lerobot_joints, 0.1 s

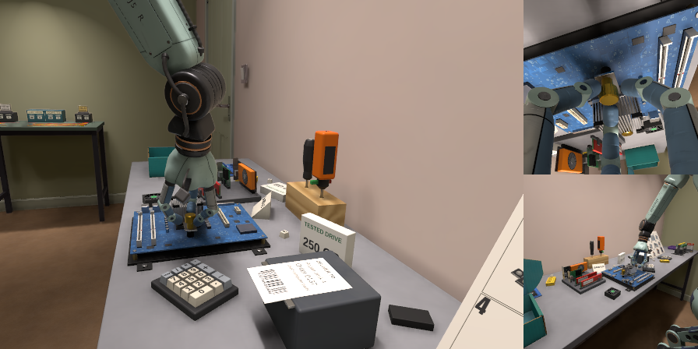R joints 3 15 124 35 38 -166, 360 70 67, -2 35 -94, -69 67 26, 25, tips 0 -20 146, 18 10 146, -18 10 147. Torso joints 214. Base. Camera 293 -525 303, 33 91 -25, 94 -33 4
{"j1.pos": 2.5, "j2.pos": 14.8, "j3.pos": 124.5, "j4.pos": 34.9, "j5.pos": 37.9, "j6.pos": -165.7, "grip.pos": 17, "thumb_x.pos": 0.0, "thumb_y.pos": -20.2, "thumb_z.pos": 146.2, "index_x.pos": 17.9, "index_y.pos": 10.4, "index_z.pos": 146.4, "middle_x.pos": -17.6, "middle_y.pos": 10.1, "middle_z.pos": 146.7, "t1.pos": 214.3, "forward.pos": 0.0, "left.pos": 0.0, "turn_left.pos": 0.0}

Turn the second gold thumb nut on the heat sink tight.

{"j1.pos": 2.5, "j2.pos": 15.0, "j3.pos": 124.4, "j4.pos": 35.0, "j5.pos": 37.7, "j6.pos": -168.0, "grip.pos": 18, "thumb_x.pos": 0.0, "thumb_y.pos": -19.5, "thumb_z.pos": 146.1, "index_x.pos": 18.0, "index_y.pos": 10.5, "index_z.pos": 146.3, "middle_x.pos": -17.7, "middle_y.pos": 10.2, "middle_z.pos": 146.7, "t1.pos": 214.3, "forward.pos": 0.0, "left.pos": 0.0, "turn_left.pos": 0.0}
